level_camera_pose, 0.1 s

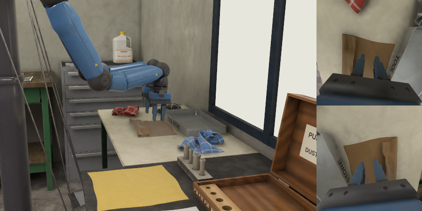R 6 421 1556, -5 100 -2, -97 -6 -25, 28. L -33 422 1702, -6 100 -2, 97 6 25, 28. Base. Camera 1289, 0 23 97, 100 -1 0
R502605639495600498403494475028 L492605676494600498597506525028 B500500500

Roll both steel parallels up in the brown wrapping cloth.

R503606639495600498403495475020 L494606676495600499597505525020
